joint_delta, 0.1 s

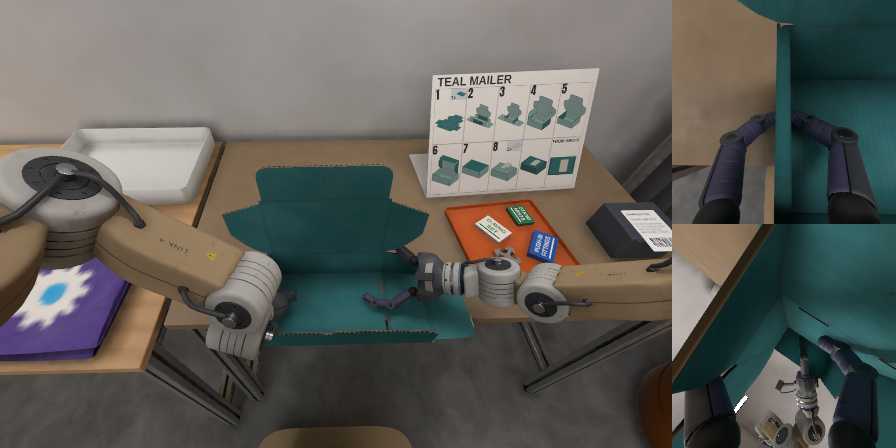R joints 63 36 -122 80 22 17 -58, 437 -84 39, 32 87 -37, -85 9 -53, 82, tips 0 -50 146, 0 49 146. L joints 81 1 -125 103 -69 -55 -71, 407 125 17, 63 2 -78, 4 -100 0, 7, tips 0 14 144, 0 -10 145. Torso joints 534. Base. Head -1 49. Camera 95 -3 600, 65 -1 -76, -2 -100 0

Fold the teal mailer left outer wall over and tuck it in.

R497498492503499483481518t500501500i500519498 L499497499504486488516499t500501500i500500500 B500500500
